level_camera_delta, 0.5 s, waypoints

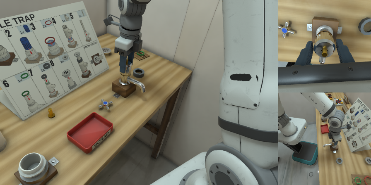R -1 389 599, 0 100 0, 42 0 91, 48. Camera 1332, 8 65 76, 99 -12 0

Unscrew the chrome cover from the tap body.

R500499501500630500500
